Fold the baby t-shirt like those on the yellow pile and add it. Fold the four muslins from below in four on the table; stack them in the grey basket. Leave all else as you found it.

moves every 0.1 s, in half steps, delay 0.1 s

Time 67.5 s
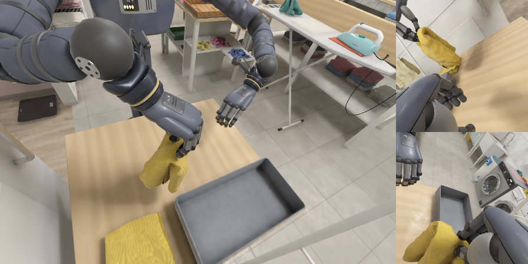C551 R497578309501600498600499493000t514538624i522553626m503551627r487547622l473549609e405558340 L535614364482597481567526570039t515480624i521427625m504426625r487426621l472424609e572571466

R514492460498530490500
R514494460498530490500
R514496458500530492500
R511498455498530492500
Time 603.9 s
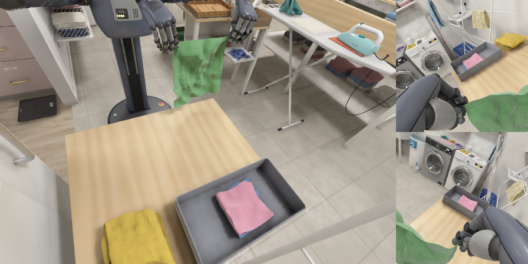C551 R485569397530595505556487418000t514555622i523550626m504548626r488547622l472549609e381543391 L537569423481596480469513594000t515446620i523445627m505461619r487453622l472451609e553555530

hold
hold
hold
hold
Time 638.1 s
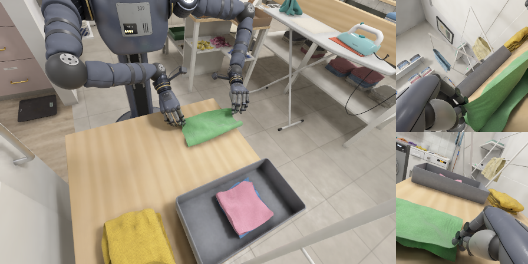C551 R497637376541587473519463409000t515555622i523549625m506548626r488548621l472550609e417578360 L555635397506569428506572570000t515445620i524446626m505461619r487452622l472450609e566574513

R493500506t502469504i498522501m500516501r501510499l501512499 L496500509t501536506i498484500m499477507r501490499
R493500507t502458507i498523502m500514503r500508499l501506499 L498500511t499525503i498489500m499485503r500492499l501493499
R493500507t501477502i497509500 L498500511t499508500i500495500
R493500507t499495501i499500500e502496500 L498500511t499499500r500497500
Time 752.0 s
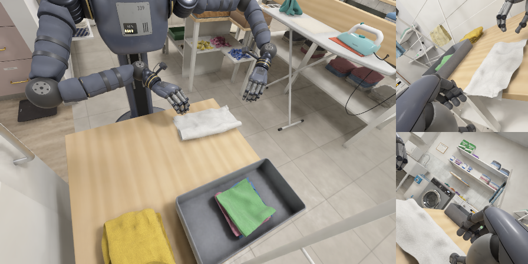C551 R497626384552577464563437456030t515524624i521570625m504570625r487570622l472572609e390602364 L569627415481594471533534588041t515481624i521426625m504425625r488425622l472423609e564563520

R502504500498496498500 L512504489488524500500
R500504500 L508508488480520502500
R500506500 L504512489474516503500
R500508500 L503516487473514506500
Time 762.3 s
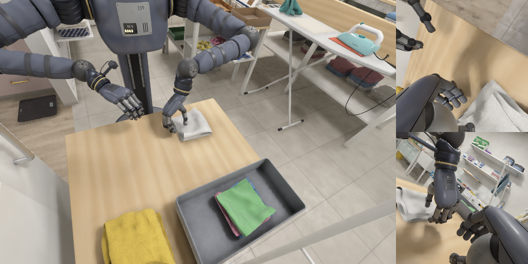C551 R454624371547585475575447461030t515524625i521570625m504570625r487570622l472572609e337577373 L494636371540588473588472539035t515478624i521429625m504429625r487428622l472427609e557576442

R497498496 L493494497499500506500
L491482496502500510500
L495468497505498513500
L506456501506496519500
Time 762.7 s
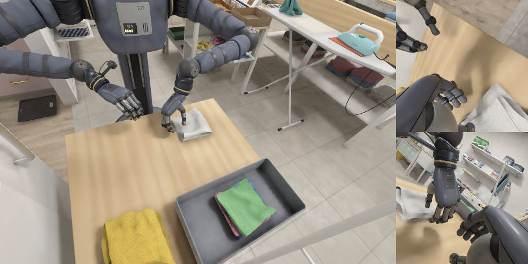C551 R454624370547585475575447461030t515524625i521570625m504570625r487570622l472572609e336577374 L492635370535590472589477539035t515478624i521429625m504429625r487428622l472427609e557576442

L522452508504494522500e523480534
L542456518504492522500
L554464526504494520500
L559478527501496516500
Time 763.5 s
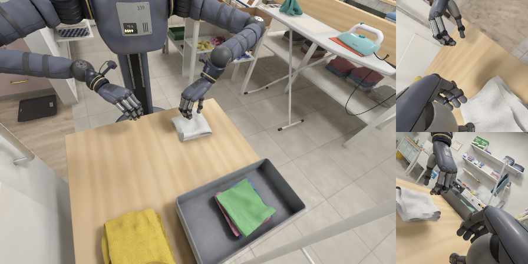C551 R454624370547585475575447461030t515524625i521570625m504570625r487570622l472572609e336577374 L508622378512597478590499544035t515478624i521429625m504429625r487428622l472427609e567573464

L560496524500498510500
L549498519502500508500
L531500512501500506500
hold
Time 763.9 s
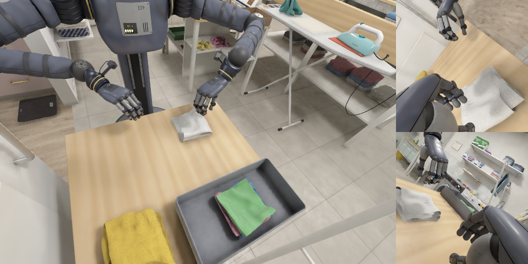C551 R454624370547585475575447461030t515524625i521570625m504570625r487570622l472572609e336577374 L520621383504597478589506544035t515478624i521429625m504429625r487428622l472427609e570574475

hold
hold
L500500500
Rt502501500i500502501
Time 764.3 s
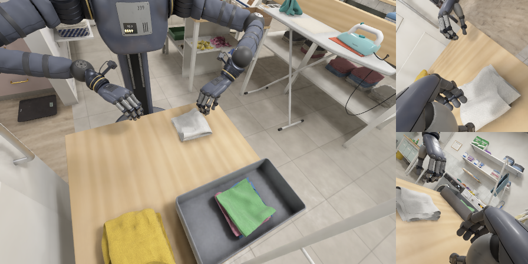C551 R454624370547585475575447461030t515524625i521570625m504570625r487570622l472572609e336577374 L522621384503597478589507545035t515478624i521429625m504429625r487428622l472427609e570574476

Rt523511499i501518501m499509503r500503500
Rt545530488i503541495m499530504r499517502l498508500
Rt548549472i505560479m500561492r497548496l493523496
Rt525559458i505552472m501569475r496561483l491536488
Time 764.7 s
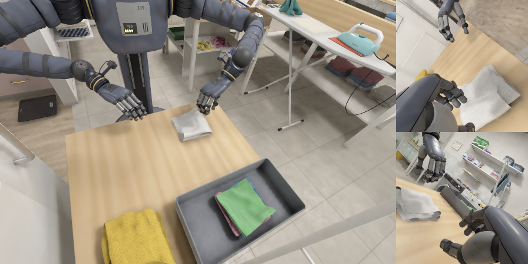C551 R454624370547585475575447461036t540535623i522590626m504582629r487575623l472574609e336577374 L522621384503598478589507545035t515478624i521429625m504429625r487428622l472427609e570574476

Rt495552460i503529479r497547479l491539478
Rt487531475i501511490r498523484l495524483
Rt489513490i500504495m500507493r499510491l498512489
Rt494504498r499507493l499505495
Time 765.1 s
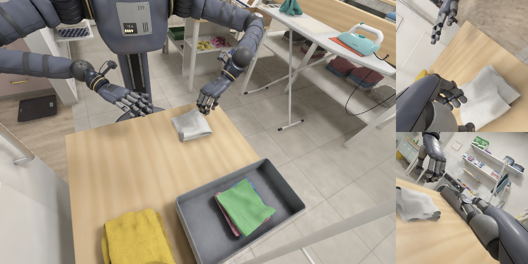C551 R454624370547585475575447461030t560602575i527642599m504651604r483639604l461619589e336577374 L522621384503598478589507545035t515478624i521429625m504429625r487428622l472427609e570574476

R505502503t497501501l499503497 L502500502t500504500i500496500m500496500r500496499l500496500
R518504509500502502500t498500502r500503497e523508481 L505500503498500502500
R534506517500504502500t499500500e548518468 L511500504495500505500t500503500r500497500
R550510524500506502500i500500501e569528457 L518500507491500506500
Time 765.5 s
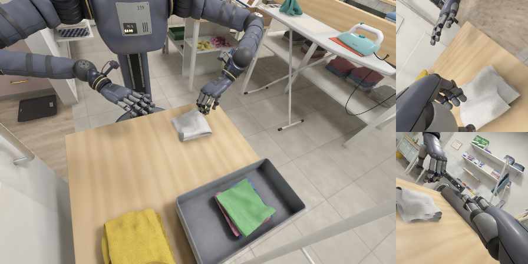C551 R456624371546585475575447460030t556603575i526643596m504653602r482645597l460623586e338578372 L522621384502597477589509545041t515481624i521425625m504425625r487425621l472423609e570574477

R559514529502506502500e588538459 L525502511491498506500
R563516530502508502500e594544462 L529502512491498506500
R561518528500508500500e594544472 L533500512489500508500
R559518527500508500500 L535500511489500508500
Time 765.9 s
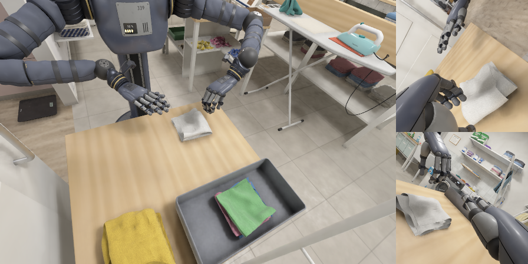C551 R469628377544586474573449455029t555604574i526643597m504653602r482645597l460623585e355585364 L528622386498596470588516544042t515482624i521425625m504425625r487424622l472423609e570575483

R557520527500506502500i500500499 L537502513491498508500
R556520525500506502500 L538504515491498508500
R553520522500508502500e584534499 L540502514489498508500
R555520519500508502500e582530503 L544504515488498511500
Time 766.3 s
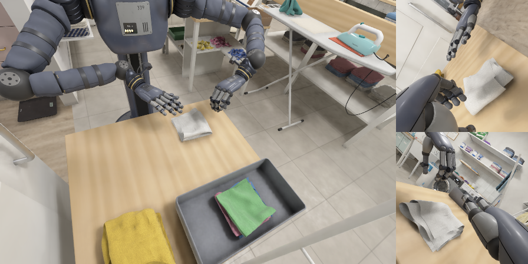C551 R481632382542586472571449451029t555604574i526643597m504653602r482645597l460623585e374594362 L536622388492593464587524544042t515482624i521425625m504425625r487424622l472423609e570575491

R558522513501508504500e579528508 L548506517484498513500
R564522501499510504500i500500501e578524511 L555508517481496516500
R568524492499510504500e576518513 L559510518479494517500
R569526486501510506500e571514516 L563514518477496519500
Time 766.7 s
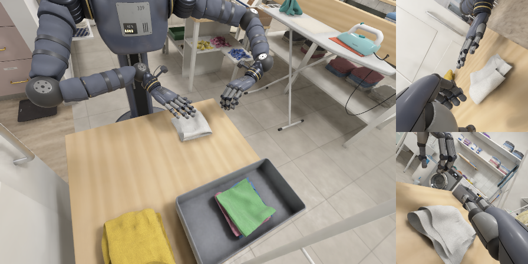C551 R494637384537587469569452447029t555604574i526643597m504653602r482645597l460623585e391600363 L546623392484586452582539542042t515482624i521425625m504425625r487424622l472423609e569577498

R560530484501510506500e561514518 L563518520477496519500
R546534486501508504500e546514517 L561520520479494519500
R531540494500506502500i500500499e532518518 L559524520479494519500
R518548498e518520517 L559530520478494521500
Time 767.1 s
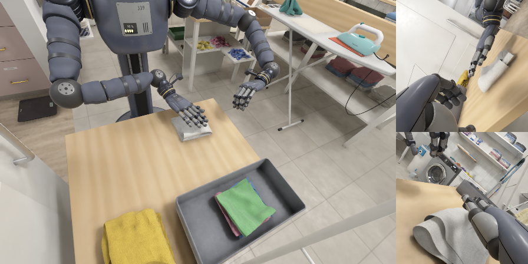C551 R505644381532589468567455441029t555604574i526643597m504653602r482645597l460623585e404603366 L559626396475574438574556537042t515482624i521425625m504425625r487424622l472423609e568580502

R510554500 L555538521480492521500
R506554499 L545546519482492520500
R502546500 L532548516483494518500
R500532500i500500501 L518542509489496515500
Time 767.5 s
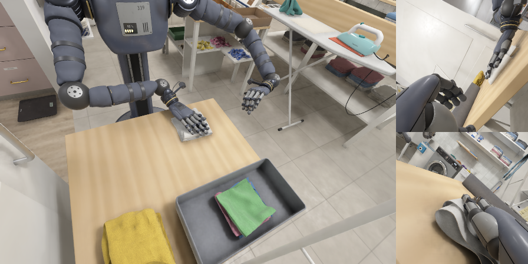C551 R508655381531589467567455441029t555604574i526643596m504653602r482645597l460623585e407608370 L570634400468559426562572531042t515482624i521425625m504425625r487424622l472423609e566588500

R500518500 L509528504494498509500
R500510500t501500501i500500501 L502514502
R498506500 L500504500
hold
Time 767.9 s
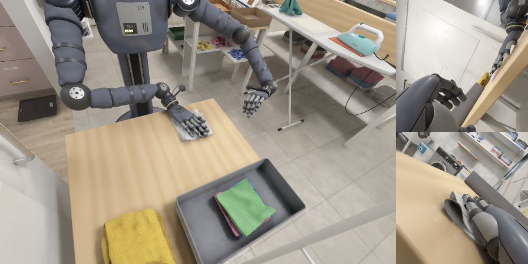C551 R508658381532589467567454441029t555605574i526645596m504654601r483645597l460623585e407611372 L572639401466554423557577528042t515482624i521425625m504425625r487424622l472423609e564594497

Ri501498502
R502504500t502499501r500499501
R508504500e515496501
R517504505i501498502m500499501e521496504
R528504507t503498501e531500510
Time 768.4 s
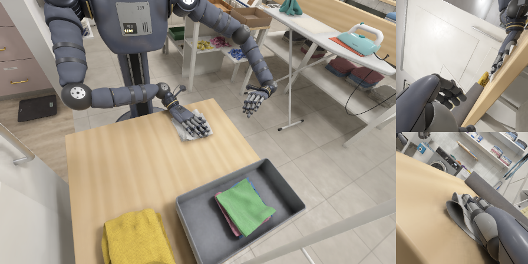C551 R509658381532589467566454441030t555604574i526644596m504654601r483645597l460623585e407610372 L572639401466554423558577529042t515482624i521425625m504425625r487424622l472423609e564594497

R537504509r499500500e535502513
R538502508t502499501i501498502e538500515
R538502508e536500515
R538504508e536500517
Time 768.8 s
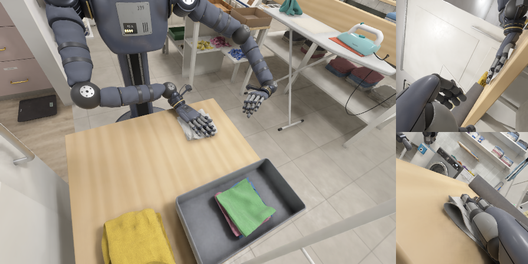C551 R516658383532589467567454441030t557603575i527643597m504653602r482645597l460623585e414610374 L572639401466554423558577529042t515482624i521425625m504425625r487424622l472423609e564594497

R538504508e536500517
R538502508t498500500
R538502506t498501500
R538502508t497501500e528514529
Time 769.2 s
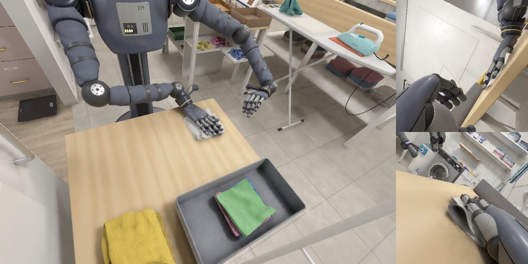C551 R525658385532589467567454441030t557603575i527643597m504653602r482645597l460623585e421611378 L572639400466554423558577529042t515482624i521425625m504425625r487424622l472423609e564594497

R538502508t501500500e524522536
R537502509t500499500e522524538
R537502509t502499500e524520536
R538502508i500499502
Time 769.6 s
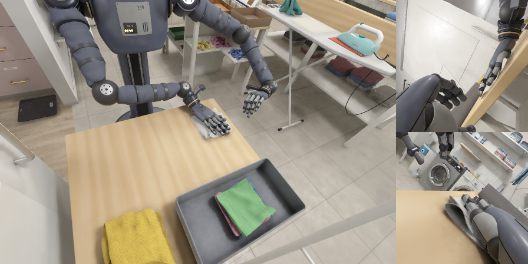C551 R532658387532589467567454441029t555604575i527643597m504653602r482645597l460623585e426614384 L572639400466554423558577529042t515482624i521425625m504425625r487424622l472423609e564594497

R538502508t502499500
R538502508
R534502507
R527502505t501500500m500501500
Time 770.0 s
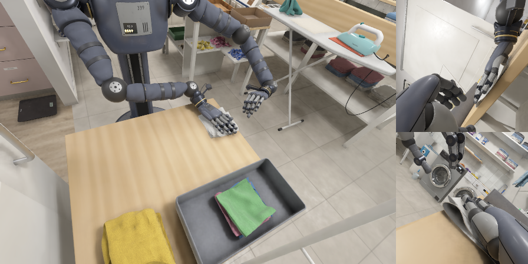C551 R541658389532589467567454441030t556603574i527643597m504653602r482645597l460623585e432615390 L572639400466554423558577529042t515482624i521425625m504425625r487424622l472423609e564594497

R517502503i501499501
R508502500
Rm500501499
Rm500501498
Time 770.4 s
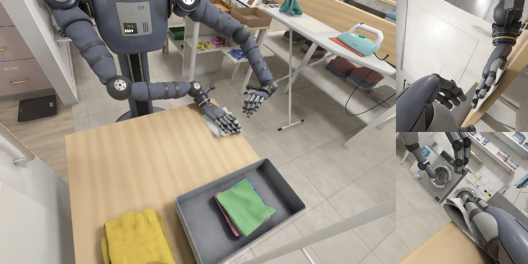C551 R544658389532589467567455441030t556604574i527643598m504654602r482645597l460623585e436614393 L572639401466554423558577529042t515482624i521425625m504425625r487424622l472423609e564594497

hold
R500494498 L500502500
R498476500500502502500t499500500i499500500m500501498 L498504500
R492456500m500501498e501484484 L498506502
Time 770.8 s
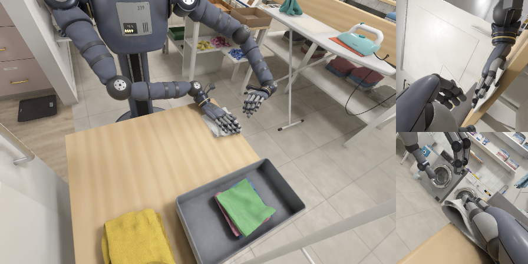C551 R543657389531589467567455441029t556604574i527643598m504652604r482645597l460623585e436614393 L572639401466554423558577529042t515482624i521425625m504425625r487424622l472423609e564594497

R484440501502502502500i499501499m500502497r501500500e495480475 L496506503
R469440498505502503500e483486469 L494508501
R452450496505502503500m500503496e468494464 L492508500
R435462493504502501500e453500459 L491508498
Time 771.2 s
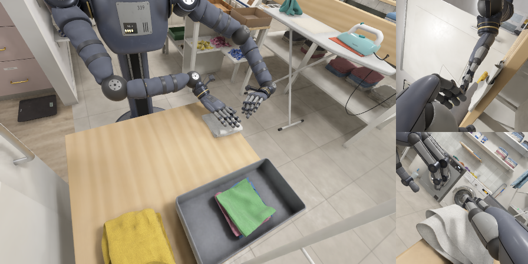C551 R539646389530590469567457439029t555604574i526644597m504651605r483645597l460623585e434611388 L571641401466554423558577529042t515482624i521425625m504425625r487424622l472423609e564595497

R420468490506500501500e437502454 L489508496
R409472486506500501500e425502454 L487506497
R403474483506500501500e418500458 L487504495
R402476481506500501500e416498460 L487504495
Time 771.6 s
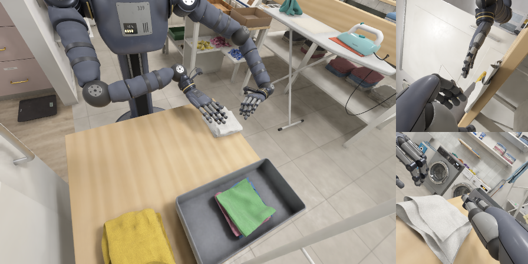C551 R521639387529591472566460437029t555604574i526644597m504651605r483645597l460623585e421611378 L569642400466554423557577529042t515482624i521425625m504425625r487424622l472423609e564595497

R406478479507500503500e417494464 L487504495
R413478475507500503500e418490468 L489504494
R417478474507498503500e417484472 L486502493
R419480474507498503500e413480473 L484502493
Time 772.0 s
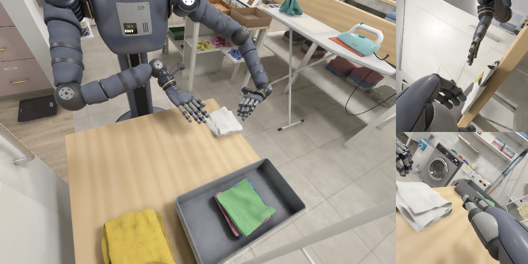C551 R502634382529593477567463435029t555604574i526644597m504651605r483645597l460623585e403610370 L566643399466554423558577529042t515482624i521425625m504425625r487424622l472423609e564596497

R419478472509498502500e410476478 L484500493
R420480469509498502500e407474482 L484500493
R420480469508498500500e404468489 L484500493
R420482469508498500500e401464494 L484500493
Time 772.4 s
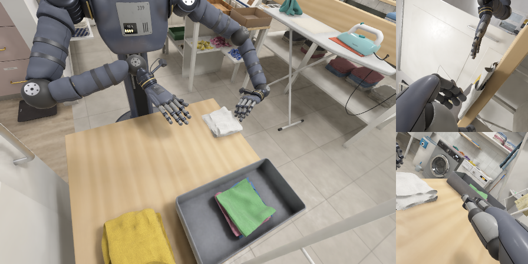C551 R484630376528594483569468435029t555604574i526644597m504651605r483645597l460623585e384605366 L563644397466554423558577529042t515482624i521425625m504425625r487424622l472423609e564596497

R420480468509498502500e398458499 L482500491
R420482468507498503500e399454506 L482500491
R420482468506498501500 L482500491
R420484468508498500500 L484500493
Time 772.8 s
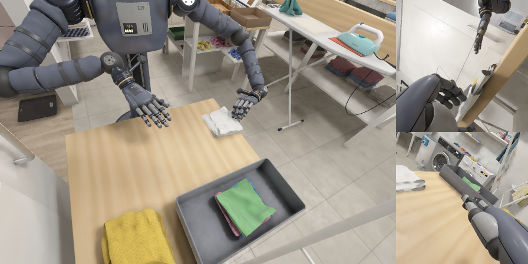C551 R467625370527595488570472434029t556604574i526644597m504651605r483645597l460623585e362596365 L559644395466554423558577529042t515482624i521425625m504425625r487424622l472423609e563596498

R420484468508496500500 L484500493
R420484468506496501500 L482500491
R420486468506498501500 L482500491
R421486465506498501500 L482500491
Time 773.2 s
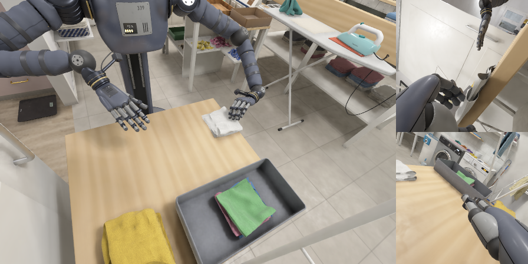C551 R450622363527596494572475435029t556604574i526644597m504651605r483645597l460623585e340585373 L555644393466554423558577529042t515482624i521425625m504425625r487424622l472423609e563597498

R421486465506498501500 L482500491e503496495
R428488468506498501500 L484500491
R444492475506498501500 L486498493
R466494483 L491500496
